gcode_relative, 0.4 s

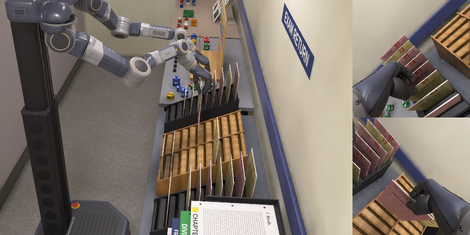R 601 112 1080, 0 -8 -100, 98 18 -2, 0, tips 15 41 124, 21 55 125, 4 52 125, -13 49 121, -27 50 109. L 599 391 1017, 0 -1 -100, -99 10 0, 14, tips 15 -32 125, 21 -61 126, 4 -61 125, -12 -62 122, -28 -64 109. Base. Camera 546 -1626 2014, -3 85 -53, 100 5 3

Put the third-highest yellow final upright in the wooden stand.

T1 G91 G1 X0.1 Y-2.5 Z-0.9
T1 M100 (thumb) -1.2 -0.2 -0.2
T1 M100 (ring) 0.2 1.0 0.8
T2 G91 G1 X-0.2 Y-2.6 Z0.4 A0.0 B0.0 C0.0 S13.9
